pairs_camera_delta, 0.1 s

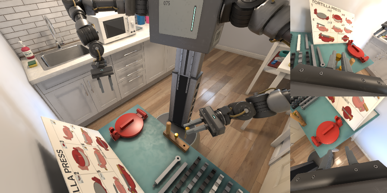R -206 -38 727, 21 95 22, -95 25 -18, 40. L 174 131 541, -93 36 10, -19 -69 70, 16. Base. Camera 627, -7 -74 -67

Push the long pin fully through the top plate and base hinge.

R: position x=-1 y=+0 z=+0 | L: position x=-14 y=-15 z=+4 rotation rx=+13.1 ry=-3.0 rz=-5.6 grip=-16 | base forward=+0 left=+0 turn_left=+0.0
